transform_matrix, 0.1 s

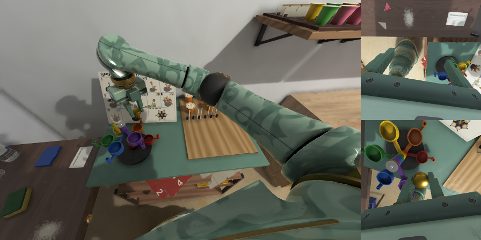R 505 11 247, -1 0 -100, 39 -92 0, 31. L 361 387 346, 0 0 -100, 89 -45 0, 110. Base. Camera 125 -28 577, 62 -24 -75, -36 -93 0
right matrix: 0.919 0.394 -0.011 0.505 0.394 -0.919 -0.003 0.011 -0.011 -0.001 -1.000 0.247; gripper: 0.031
left matrix: 0.455 0.891 0.002 0.361 0.891 -0.455 -0.001 0.387 0.000 0.002 -1.000 0.346; gripper: 0.110
base: 0.000 0.000 0.000

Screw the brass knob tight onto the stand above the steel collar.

right matrix: 0.884 0.468 -0.005 0.505 0.468 -0.884 -0.002 0.063 -0.006 -0.001 -1.000 0.255; gripper: 0.022
left matrix: 0.455 0.891 0.003 0.361 0.891 -0.455 -0.002 0.387 0.000 0.004 -1.000 0.347
